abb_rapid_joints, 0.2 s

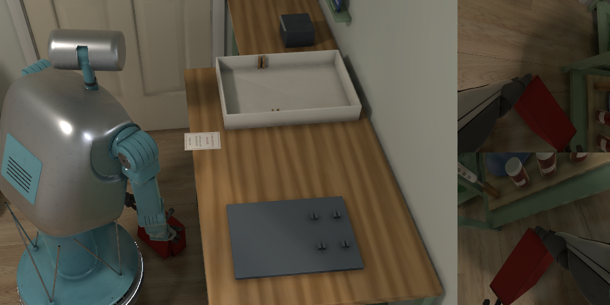R joints 27 4 -50 30 10 8 134, 372 -50 191, 31 87 -39, 27 -48 -84, 31, tips 56 104 75, 26 144 96, 5 155 101. L joints 28 2 -52 27 12 10 134, 372 39 192, 31 -87 -37, -27 -46 85, 30, tips 55 -104 74, 27 -143 96, 4 -155 100. Torso joints 20. Base. Camera -429 -1144 2049, 51 46 -73, 68 -73 1
T_ROB_R: MoveAbsJ [26.6,3.6,-50.0,30.1,10.1,8.0,134.4], vmax, fine, tool0;
T_ROB_R: g_MoveTo 30.9;
T_ROB_R: Set_thumb [55.6,103.7,74.7];
T_ROB_R: Set_index [26.5,144.4,95.6];
T_ROB_R: Set_middle [4.8,154.7,100.7];
T_ROB_L: MoveAbsJ [27.7,2.3,-52.1,27.4,12.3,10.0,134.3], vmax, fine, tool0;
T_ROB_L: g_MoveTo 29.9;
T_ROB_L: Set_thumb [55.2,-104.1,74.1];
T_ROB_L: Set_index [26.9,-142.9,96.4];
T_ROB_L: Set_middle [4.3,-155.1,99.6];
Set_torso [20.4];
Set_base [0.0,0.0,0.0];

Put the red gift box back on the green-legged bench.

T_ROB_R: MoveAbsJ [27.4,3.6,-53.4,29.4,10.8,9.9,137.4], vmax, fine, tool0;
T_ROB_R: g_MoveTo 14.8;
T_ROB_R: Set_thumb [55.7,104.1,75.0];
T_ROB_R: Set_index [26.5,142.3,97.4];
T_ROB_R: Set_middle [1.8,144.4,111.0];
T_ROB_L: MoveAbsJ [28.3,2.3,-55.1,27.0,12.6,11.6,137.1], vmax, fine, tool0;
T_ROB_L: g_MoveTo 14.9;
T_ROB_L: Set_thumb [55.2,-103.6,74.9];
T_ROB_L: Set_index [26.9,-139.0,101.3];
T_ROB_L: Set_middle [2.1,-146.3,109.4];
